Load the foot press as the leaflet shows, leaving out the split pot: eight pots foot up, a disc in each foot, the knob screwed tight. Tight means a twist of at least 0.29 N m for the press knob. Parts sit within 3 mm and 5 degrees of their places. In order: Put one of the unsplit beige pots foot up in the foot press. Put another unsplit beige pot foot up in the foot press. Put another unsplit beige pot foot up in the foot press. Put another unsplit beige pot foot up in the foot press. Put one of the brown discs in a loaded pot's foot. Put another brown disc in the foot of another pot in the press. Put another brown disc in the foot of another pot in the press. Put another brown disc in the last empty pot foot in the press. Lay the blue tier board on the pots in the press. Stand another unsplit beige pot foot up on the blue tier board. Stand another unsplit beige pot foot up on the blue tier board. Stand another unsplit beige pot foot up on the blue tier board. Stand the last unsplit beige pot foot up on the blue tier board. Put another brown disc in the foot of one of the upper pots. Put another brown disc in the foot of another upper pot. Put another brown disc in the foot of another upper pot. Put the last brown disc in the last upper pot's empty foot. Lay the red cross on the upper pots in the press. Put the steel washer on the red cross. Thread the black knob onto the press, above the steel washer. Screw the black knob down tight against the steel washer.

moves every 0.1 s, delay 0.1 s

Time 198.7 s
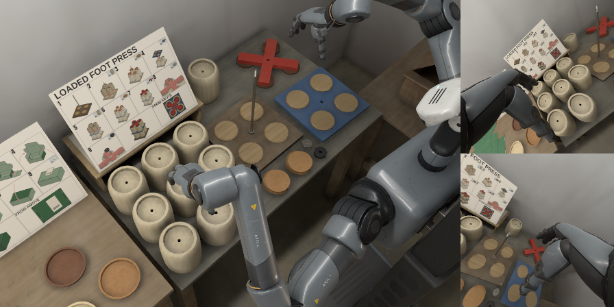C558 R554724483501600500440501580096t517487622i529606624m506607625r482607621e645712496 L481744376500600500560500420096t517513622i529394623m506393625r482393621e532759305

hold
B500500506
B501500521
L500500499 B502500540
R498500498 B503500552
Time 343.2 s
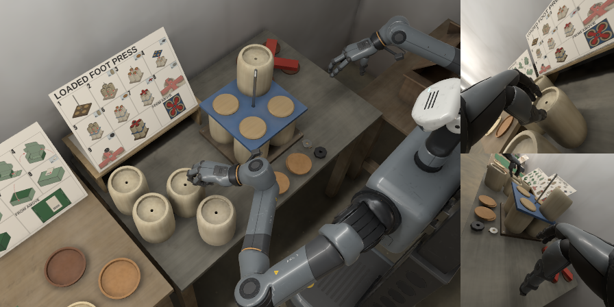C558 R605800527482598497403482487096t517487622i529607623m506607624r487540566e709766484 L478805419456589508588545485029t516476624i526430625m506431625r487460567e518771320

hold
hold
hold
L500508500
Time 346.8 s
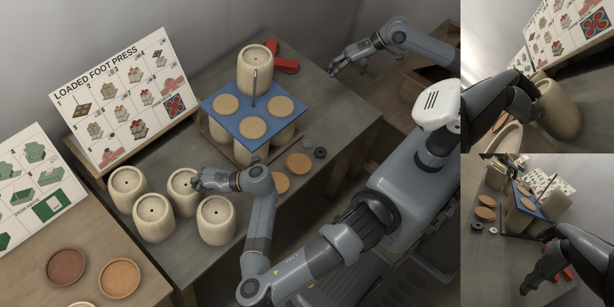C558 R605800527482598497403482487096t517487622i529607623m506607624r487540566e709766483 L478814419455589508588546486012t516471623i524443625m506442626r487459558e519774321

L502476504
L504471510
L504464516
L506460521e488499523
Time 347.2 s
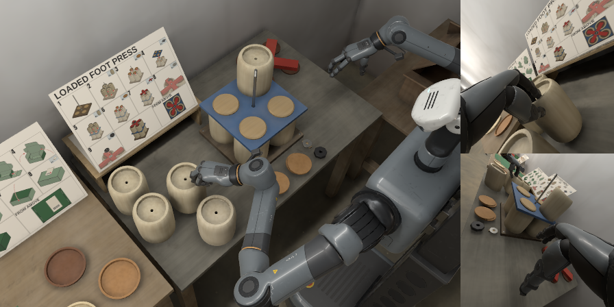C558 R605800526482598497403482487096t517487622i529607623m506607624r487540566e709766484 L479805421455589508588545486012t516471623i524443625m506442626r487458557e517773323

L507456524500503501500e487496525
L509455527500506501500e487493525
L510456529500510501500
L511458531501512501500
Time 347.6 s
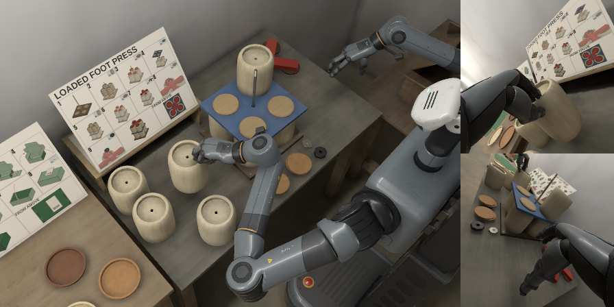C558 R605800527482598497403482487096t517487622i529607623m506607624r487540566e709766484 L481788431456589509587545482012t516471623i524443625m506442626r487458557e512772333

L513462533501513501500
L515465536500513500500
L517470539500513500500
L519475542501513501500e494493534
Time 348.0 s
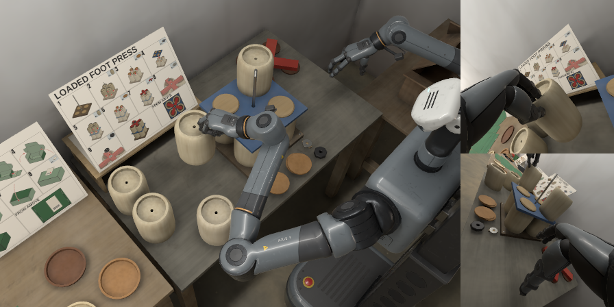C558 R605800526482598497403482487096t517487622i529607623m506607624r487540566e709766484 L487771446458589517583545466012t516471623i524443625m506442626r487458557e508769345

L521480543501511501500e496493538
L523484543501507501500e498495542
L525492544501504500500e502498546
L526498543e506499547
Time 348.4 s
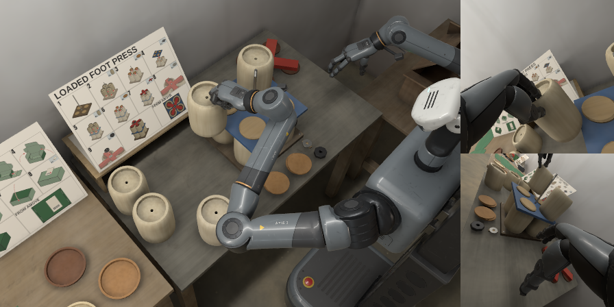C558 R605800527482598497403482487096t517487622i529607623m506607624r487540566e709766484 L495763465461589523576545454012t516471623i524443625m506442626r487458557e506766362

L526504538e508500540
L522507531501500501500e509500533
L516507522
L510504514
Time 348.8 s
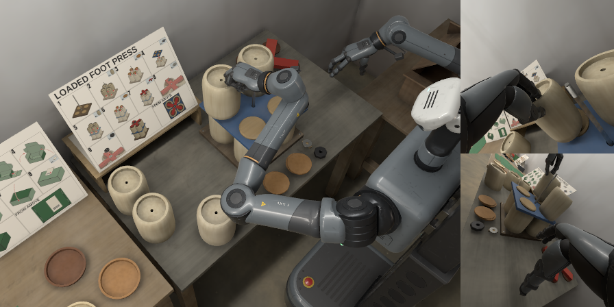C558 R605800527482598497403482487096t517487622i529607623m506607624r487540566e709766484 L506764482462589524576545453012t516471623i524443625m506442626r487458557e509766380

L505501507
L502500503
hold
L500499499
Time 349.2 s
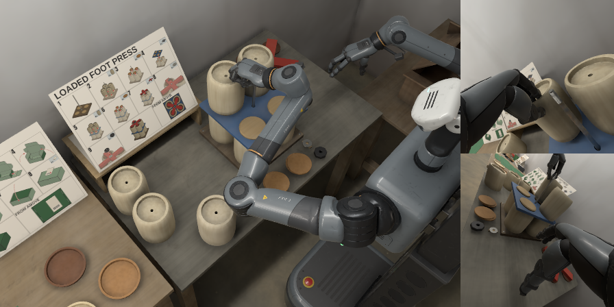C558 R605800527482598497403482487096t517487622i529607623m506607624r487540566e709766484 L508766486462589524576545453012t516471623i524443625m506442626r487458557e510766385

hold
Li499512495m500511495r500499499
L501499499
L501502499501500501500
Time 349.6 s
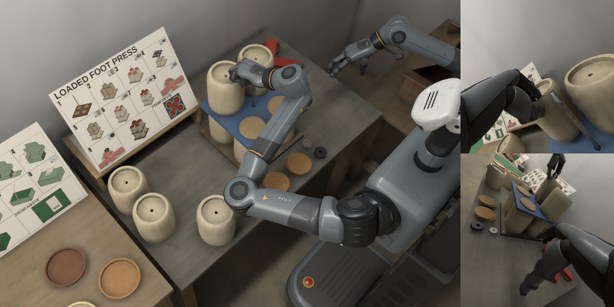C558 R605800527482598497403482487096t517487622i529607623m506607624r487540566e709766484 L508766486462589524576545453012t516471623i524443625m506442626r487458557e510766385

L501505498
L500506498
L500504499
L500504500
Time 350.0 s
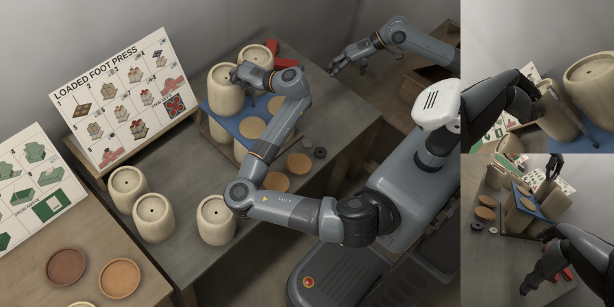C558 R605800527482598497403482487096t517487622i529607623m506607624r487540566e709766484 L508768486461589525576546453012t516471623i524443625m506442626r486457556e510768384

L501504500
L501502499
L500501499t502484495i499509496m500508496
Lt501495499i500503499m500503499
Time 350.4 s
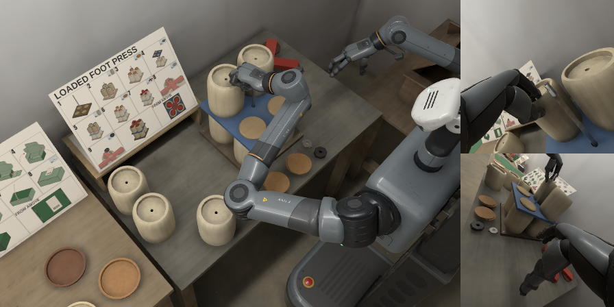C558 R605800527482598497403482487096t517487622i529607623m506607624r487540566e709766484 L508770486461589525575546453012t516471623i524443625m506442626r486457556e511768383

Lt500501500i500499500m500499500
Lt500501500i500499500m500499500
Lt500502500i500499500m500499500
Lt500503500i500498500m500498500
Lt500505500i501494500m500494499r500501502
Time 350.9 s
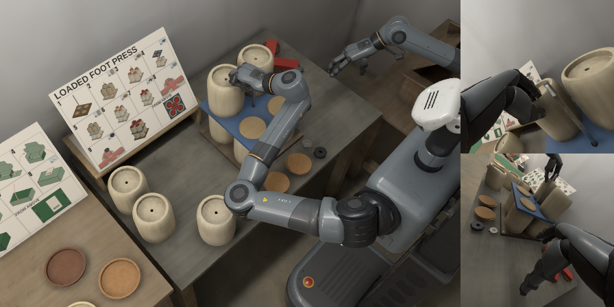C558 R605800527482598497403482487096t517487622i529607623m506607624r487540566e709766484 L508770486461589525575546453016t516473623i525440625m506440626r486457556e511769383

Li501493499m500492498r500501505
Lt501501500m500495499r500501505
Lt501497500i500498500m500499500r500501505
Lt501496500m500501500r500501505
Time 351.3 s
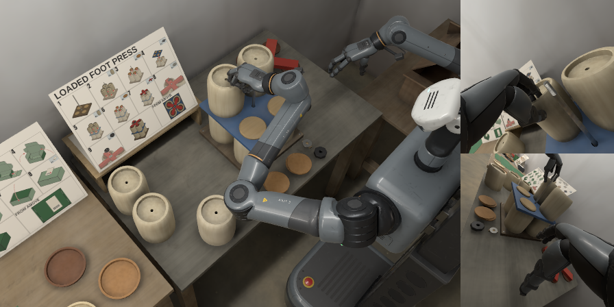C558 R605800527482598497403482487096t517487622i529607623m506607624r487540566e709766484 L508770486461589525575547454027t516477624i525434624m506432625r487458560e511769383

Lr500501505
Lt500498500
Lm500501500
hold
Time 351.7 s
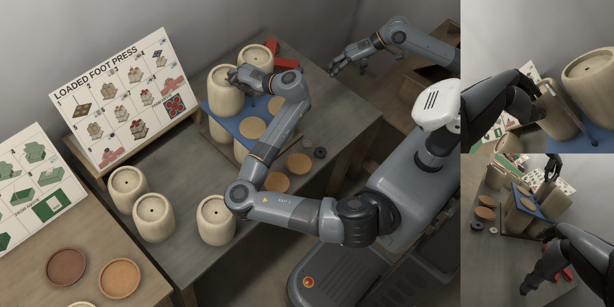C558 R605800527482598497403482487096t517487622i529607623m506607624r487540566e709766484 L508770486461589525575547454023t517473624i525434625m506434625r487460567e511769383

hold
L501501501499500499500t500499500
L502502501i500503500m500503500
Lt500501500i499506500m500505500
Lt500501500m500506500
L501500500i499506500m500506500
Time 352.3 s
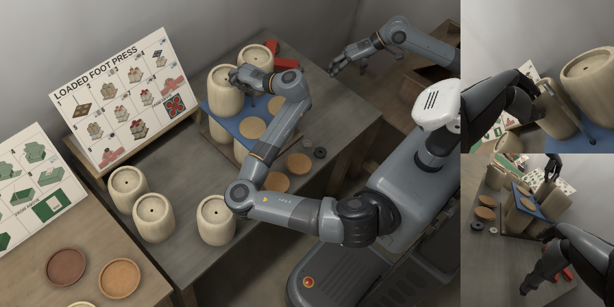C558 R605800527482598497403482487096t517487622i529607623m506607624r487540566e709766484 L509770486462589524576546453020t517473624i525436625m506436625r487460567e511769384

L501501500499500500500m500507499
Li500501500m500507499
Lm500508499
Lt500499500
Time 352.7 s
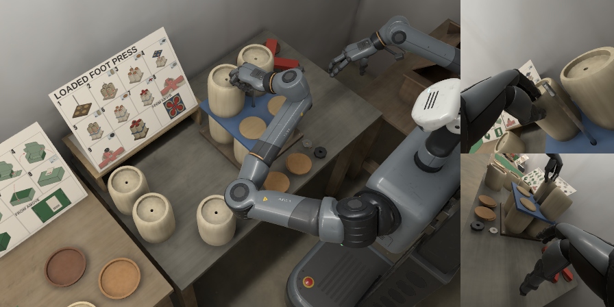C558 R605800527482598497403482487096t517487622i529607623m506607624r487540566e709766484 L509770486461589524576546453017t517474624i525441625m506440626r487460567e511768384

Lm500509498
Lt501491498i500506498m500507496r500500499
Lt501484496i499510497m500510494r500500497
Lt502479494i499511496m500513493
L500503500r500500497
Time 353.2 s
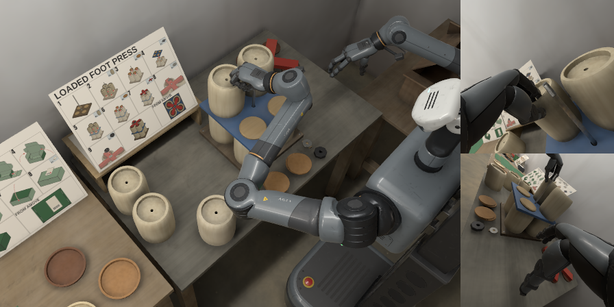C558 R605800527482598497403482487096t517487622i529607623m506607624r487540566e709766484 L509770486461589524575546453013t517472623i524442625m506442626r487459565e511768384

Li499510496r500500497
Lt502481494r500500497
Lr500500497
hold
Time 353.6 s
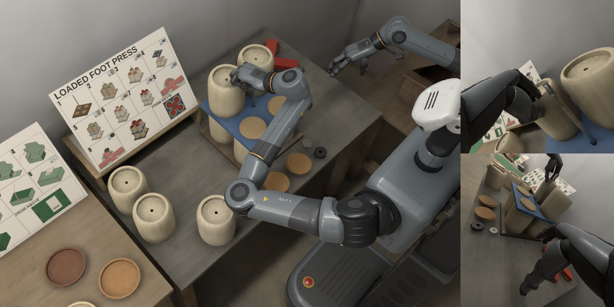C558 R605800527482598497403482487096t517487622i529607623m506607624r487540566e709766484 L509770486461589524576545453012t517471623i524443624m506442626r487459561e511768384

Lr500499497
L500501500
L499499499
L499498499r500499499
hold
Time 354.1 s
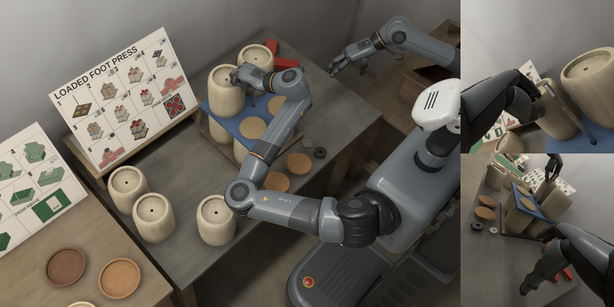C558 R605800527482598497403482487096t517487622i529607623m506607624r487540566e709766484 L509770486462589524576545453012t517471623i524443624m506442626r487459558e511768384

hold
L500499500
L499500500501500501500
hold
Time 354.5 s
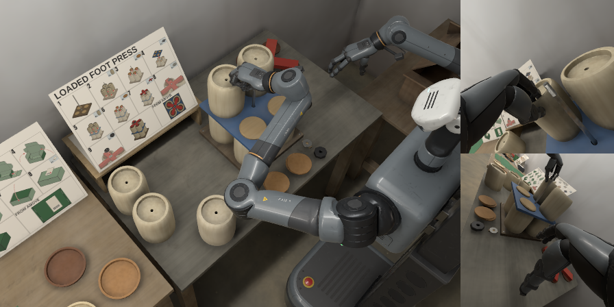C558 R605800527482598497403482487096t517487622i529607623m506607624r487540566e709766484 L509770486462589524576545453012t517471623i524443624m506442626r487458557e511768384

Lt501485496i499508498m500509496
Lt500495499i500503499m500503499
Lt500501500i500499500m500499500
Lt500501500
Lt500502500i500498500m500498500
Lt500502500i500498500m500498500
Lt500504499i500496499m500496499
Lt500504500
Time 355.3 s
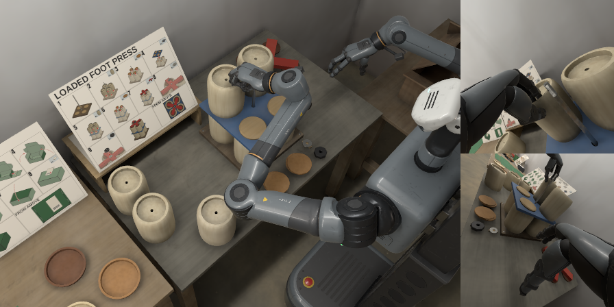C558 R605800527482598497403482487096t517487622i529607623m506607624r487540566e709766484 L508769486461589524576546453018t517474623i525440625m506439626r487458557e511768384

Lt500502500i500496500m500497500r500501501
Lt500498501i500497501m500496500r500501505
Lt500496500r500501505
Li500499500m500499499r500501506
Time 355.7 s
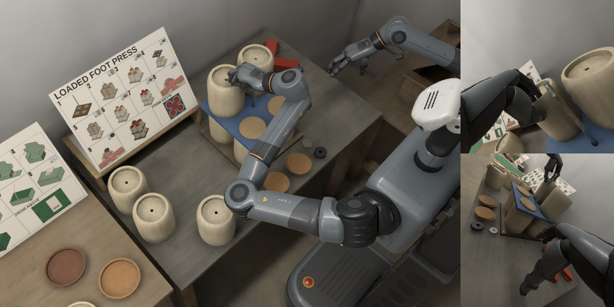C558 R605800527482598497403482487096t517487622i529607623m506607624r487540566e709766484 L508770486461589524575546453025t517476623i525436625m506435625r487459559e511768384

Li500499500r500501505
hold
Lt500498500
L500499500
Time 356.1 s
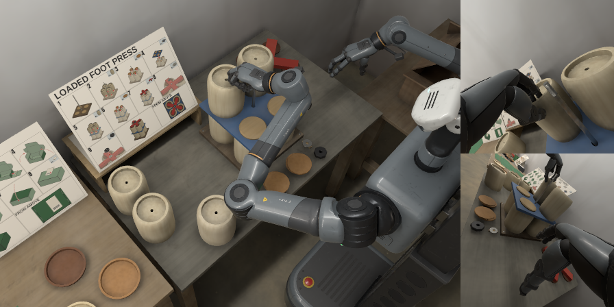C558 R605800527482598497403482487096t517487622i529607623m506607624r487540566e709766484 L508770486461589524575546453023t517474623i525434625m506434625r487460566e511768384

L500492500
L500484500t500498500e498489503
L499478498
L497475495t500503500i500497500m500497500
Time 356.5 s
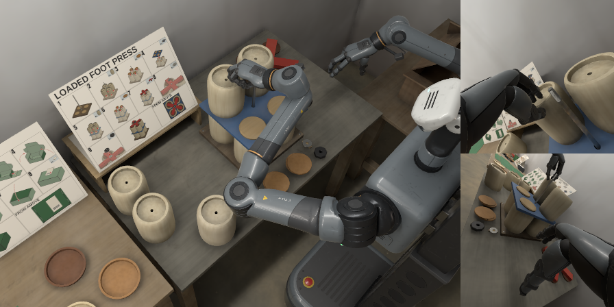C558 R605800527482598497403482487096t517487622i529607623m506607624r487540566e709766484 L508765486461589524575546453022t517472624i525434625m506434624r487460566e510766384

L493476489t500504500i500496500m500496500
L488479483500499500500t500504500
L482486475500496500500r500500501
L477494468500493500500
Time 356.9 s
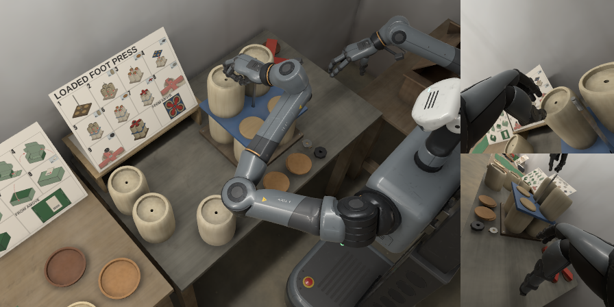C558 R605800527482598497403482487096t517487622i529607623m506607624r487540566e709766484 L505756480461589524576546454029t517476624i526430625m506430625r487460566e509763382

L473503463500492500500e493503469
L471511461500491500500e494505464
L471515461500491500500e496506462
L471518461499491500500
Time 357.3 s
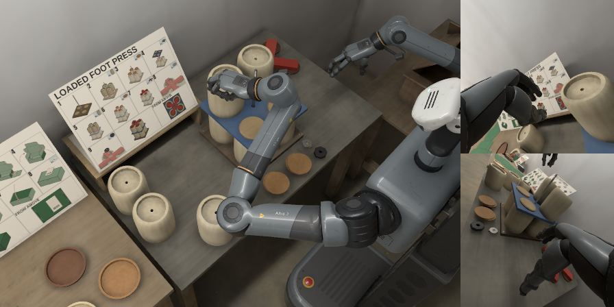C558 R605800527482598497403482487096t517487622i529607623m506607624r487540566e709766484 L493758464458589519581546464029t517476624i526430625m506430625r487460567e506764369

L472519461499491500500
L473520462500491500500
L474521461500491500500e504503461
L475522460499491500500e506501461
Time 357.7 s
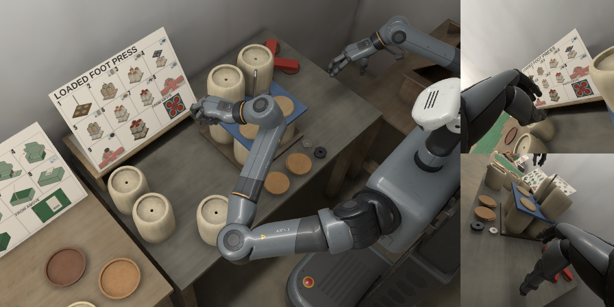C558 R605800527482598497403482487096t517487622i529607623m506607624r487540566e709766483 L481766447456589514585546475029t517476624i526430625m506430625r487460567e506767352

L477524461499491500500e508500462
L479526462500491500500e510500463
L480529462500491500500e511499465
L480530463500491500500e512498468
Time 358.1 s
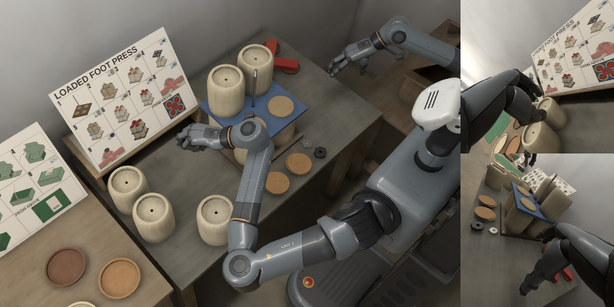C558 R605800527482598497403482487096t517487622i529607623m506607624r487540566e709766483 L471777430455589508588546486029t517476624i526430625m506430625r487460567e510768336

L480531464500491500500e512498472
L480532465500491500500e512498475
L480533466499491500500e511498479
L480532468499491500500e509498484
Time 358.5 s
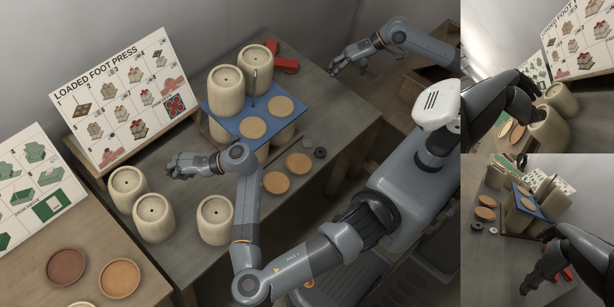C558 R605800527482598497403482487096t517487622i529607623m506607624r487540566e709766484 L463791414455589502589545498029t517476624i526430625m506430625r487460567e515767323

L481529471500492500500
L484525476500494500500
L489518482500495500500
L493512488
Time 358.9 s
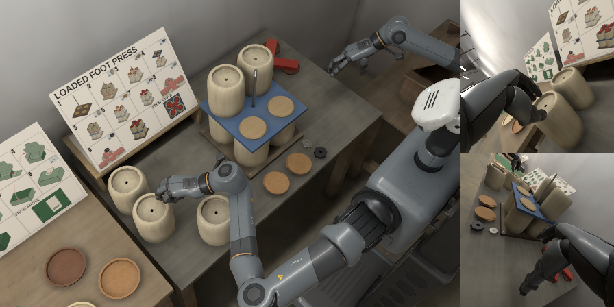C558 R605800527482598497403482487096t517487622i529607623m506607624r487540566e709766484 L455803402455589497589545507029t517476624i526430625m506430625r487460567e519766316

L497506494500498500500
L498502498
hold
L500500500
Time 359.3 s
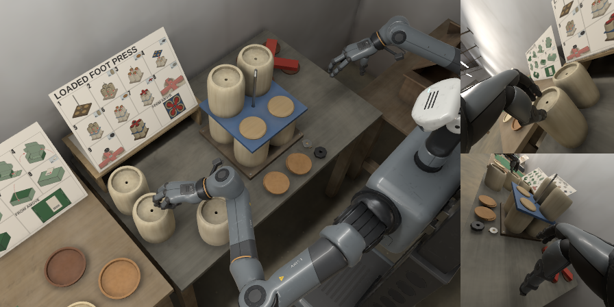C558 R605800527482598497403482487096t517487622i529607623m506607624r487540566e709766484 L454805400455589496589545509029t517476624i526430625m506430625r487460567e520767315

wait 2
L500508500
L500516500
L500519500
L500517500
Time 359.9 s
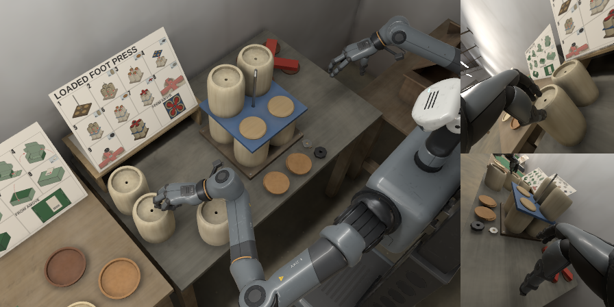C558 R605800527482598497403482487096t517487622i529607623m506607624r487540566e709766484 L454808399455589495589545509029t517476624i526430625m506430625r487460567e520769316

L501515500
L501511500
L500507500
hold
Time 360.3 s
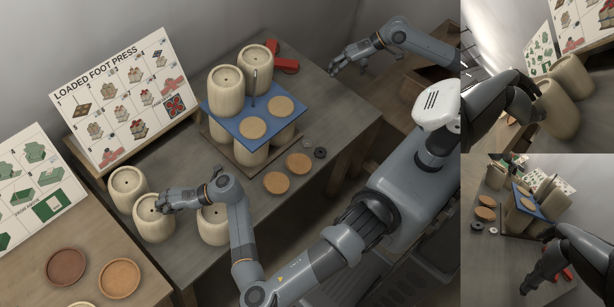C558 R605800527482598497403482487096t517487622i529607623m506607624r487540566e709766484 L454815400455589496589545509029t517476624i526430625m506430625r487460567e521772316

hold
Lt500497500i500504500m500503500
Lt500495500i499506500m500505500
Lt500495500m500505500
Lt500496500i499506500m500505500
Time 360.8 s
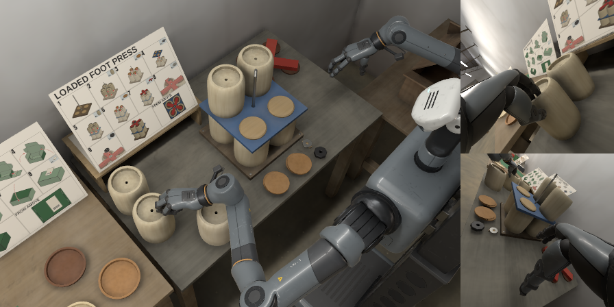C558 R605800527482598497403482487096t517487622i529607623m506607624r487540566e709766484 L454815400455589496589545509024t517474624i525433625m506433625r487460567e521772317

Lt500496500i499506500m500505500
Lt500501500i499506500m500505500
Li500501500m500506500
Li500501499m500507499
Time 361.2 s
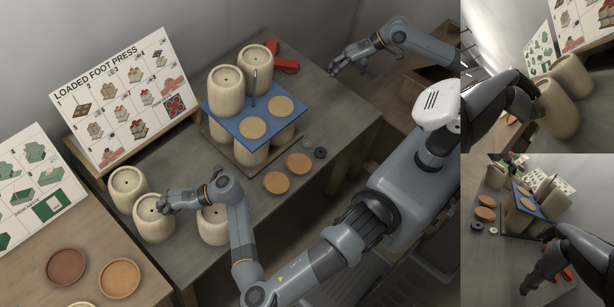C558 R605800527482598497403482487096t517487622i529607623m506607624r487540566e709766484 L454815400455589496589545509017t517471624i525439626m506437625r487460567e521772317

Lm500507499
Lm500508499
Lm500508499
Lt500495499i500502499m500505497
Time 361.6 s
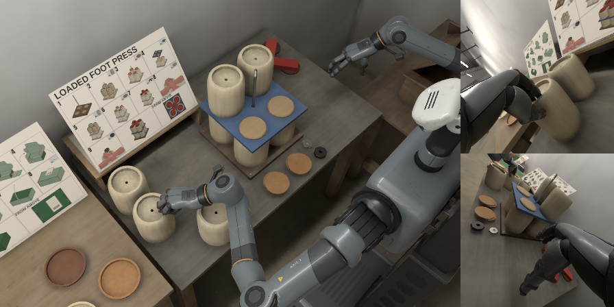C558 R605800527482598497403482487096t517487622i529607623m506607624r487540566e709766484 L454815400454589495588546509017t517473624i525439625m506440627r487460567e521772317

Lt501488497i500506498m500508495r500500498
Lt502481494i499509497m500511494r500500497
Lt502480494i499510497m500512494
Lr500500497
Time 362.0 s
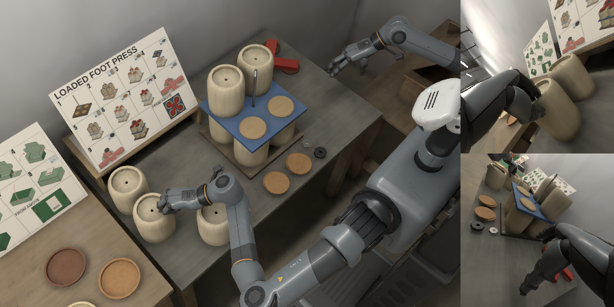C558 R605800527482598497403482487096t517487622i529607623m506607624r487540566e709766484 L454815400454589496588546509013t517470623i525441624m506440625r487460564e521772317

Lr500500497
Lm500513494r500500497
Lr500500497
hold
L500500500r500499497
L500496500e498493499
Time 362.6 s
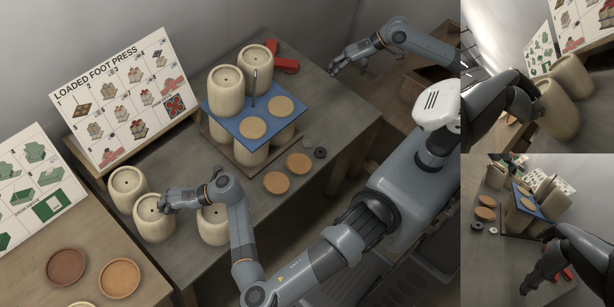C558 R605800527482598497403482487096t517487622i529607623m506607624r487540566e709766484 L454815400455589496589546509012t516469623i525441624m506440625r487460560e521772317

L500489500
L501481500m500511495r500499499
L506476504
L512474509499500501500
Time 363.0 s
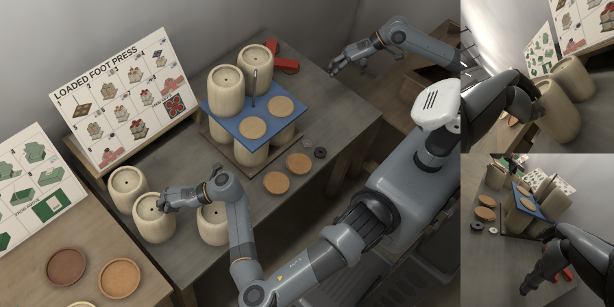C558 R605800527482598497403482487096t517487622i529607623m506607624r487540566e709766484 L454811400455589496589545509012t516470623i525441624m506441625r487459558e520769316

L517470515
L521465519500501501500
L525461521500503501500e491497513
L527459521500505500500e491496514
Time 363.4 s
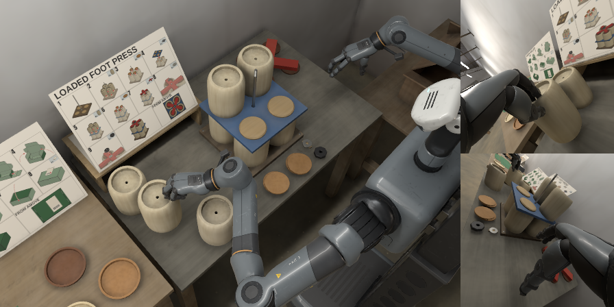C558 R605800527482598497403482487096t517487622i529607623m506607624r487540566e709766484 L461799405455589496589545508012t516470623i525441624m506441625r487458557e518769319

L527458522500510500500e492491511
L527459522500514501500
L528459522500516501500
L529460522500517500500
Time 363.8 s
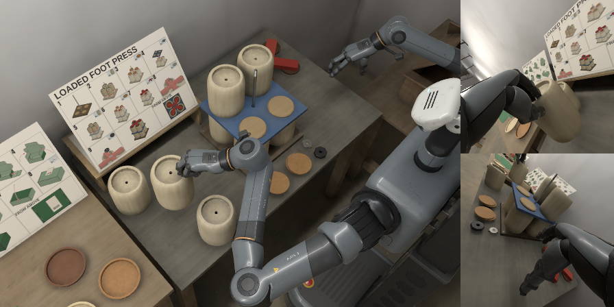C558 R605800527482598497403482487096t517487622i529607623m506607624r487540566e709766484 L472781415455589502589545496012t516470623i525441624m506441626r487458557e515766323

L530461523500517500500
L530462524500516500500e492492513
L531464525501516501500e491492517
L533468526501517501500e491494520
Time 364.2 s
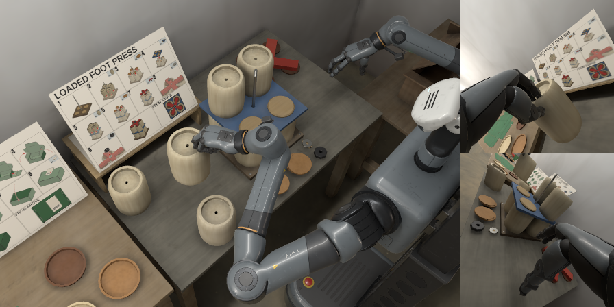C558 R605800527482598497403482487096t517487622i529607623m506607624r487540566e709766484 L485765426457589512586545474012t516470623i525441624m506441626r487458557e512762328

L535477526500516500500e491505526
L537484526500515500500e494527541
L538493524500515500500e503553555
L539497523501514500500e513561561
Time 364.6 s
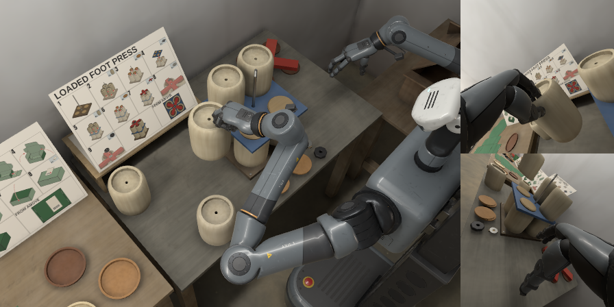C558 R605800526482598498403482487096t517487622i529607623m506607624r487540566e709766484 L500755438461589522577545455012t516470623i525441624m506441626r487458557e508766341

L542500522501514500500e526559565
L546501522500516501500e537553565
L549503521500517501500e544545558
L550505521500516500500e543536547
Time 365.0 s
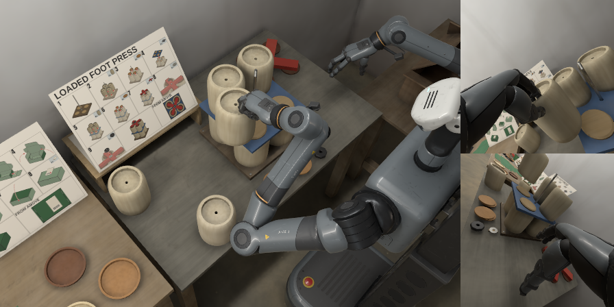C558 R605800527482598497403482487096t517487622i529607623m506607624r487540566e709766484 L518754448467589531565545439012t516470623i525441624m506441626r487458557e518791368

L548507523501512500500e532519534
L545509526501508500500
L540511531
L536513536
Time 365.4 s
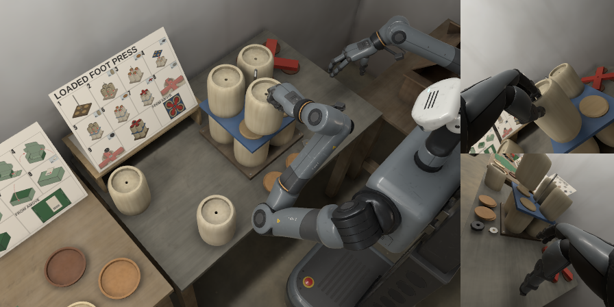C558 R605800527482598497403482487096t517487622i529607623m506607624r487540566e709766484 L538758459473589536553545428012t516470623i525441624m506441626r487458557e532800385

L529513537
L522512534
L514510527
L508507518e498494505
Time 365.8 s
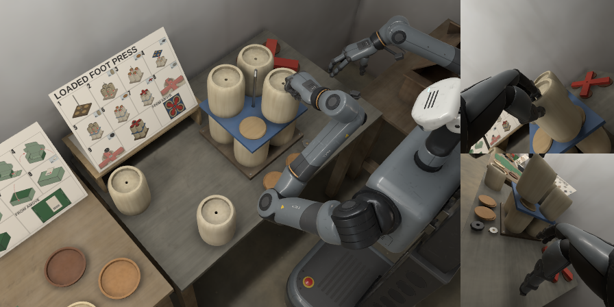C558 R605800527482598497403482487096t517487622i529607623m506607624r487540566e709766484 L551764474473589536552545428012t516470623i525441624m506441626r487458557e536798394

L503503510e493493501
L501501504
hold
hold
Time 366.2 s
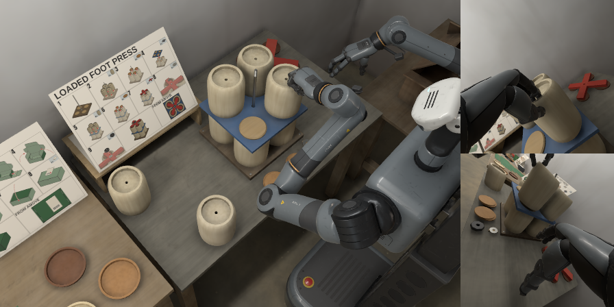C558 R605800527482598497403482487096t517487622i529607623m506607624r487540566e709766483 L553766480474589537552545428012t516470623i525441624m506441626r487458557e535796395

hold
L499501500502500501500
L498504500503500501500
L498505500
